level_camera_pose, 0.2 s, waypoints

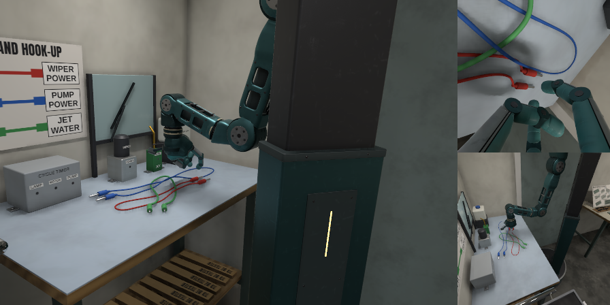R -114 330 1087, 36 77 53, 44 -64 63, 33, tips 0 30 107, 19 11 153, -19 11 153. Base. Camera 391, 1 24 97, 100 -5 0
R472582522536577553544436563033t500500500i500500500m500500500 B500500500

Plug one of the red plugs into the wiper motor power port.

R472585525541576550548436559032
